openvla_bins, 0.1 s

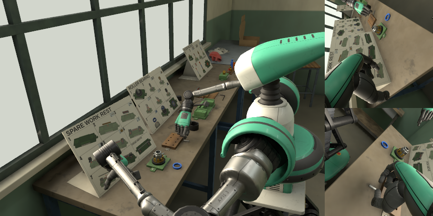R 125 157 1455, 3 93 37, -35 36 -87, 8, tips 17 30 106, 18 62 107, 6 44 74, -10 40 66, -21 39 59. L -175 256 971, -37 78 50, -41 34 -84, 39, tips 15 -10 125, 15 -83 126, 6 -44 74, -10 -40 66, -22 -39 59. Base. Camera 782, -3 -91 -42

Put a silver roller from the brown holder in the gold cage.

128 129 128 128 128 128 23 129 131 128 128 127 128 128 128 128 128 128 128 128 128 128 128 128 128 128 128 128 103 128 128 128 128 128 128 128 128 128 128 128 128 128 128 128 128 128 128
